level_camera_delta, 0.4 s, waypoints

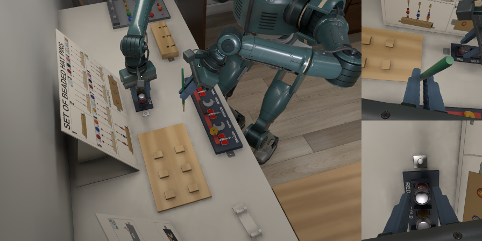R -160 794 757, -1 100 0, -89 -1 -45, 35. L -10 677 649, -58 81 -10, -17 0 98, 7. Base. Camera 843, -2 78 63, 100 3 0

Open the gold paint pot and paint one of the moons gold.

R499474502500501500500 L500500500500500500493 B500500500
